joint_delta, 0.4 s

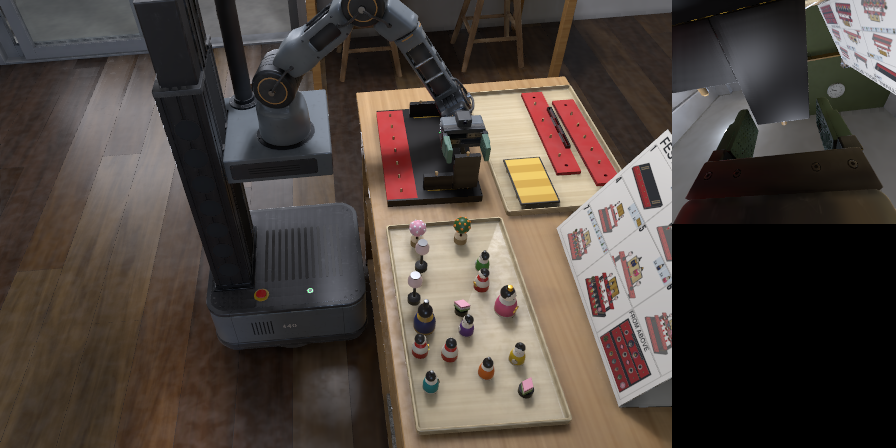R joints 14 40 107 -100 83 -33, 482 -294 115, -3 -100 -1, 100 -3 -1, 73. Torso joints 349. Base. Camera 170 -1308 962, 0 70 -72, 100 -6 -6

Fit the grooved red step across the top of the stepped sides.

R489468468558482453500 B500500500
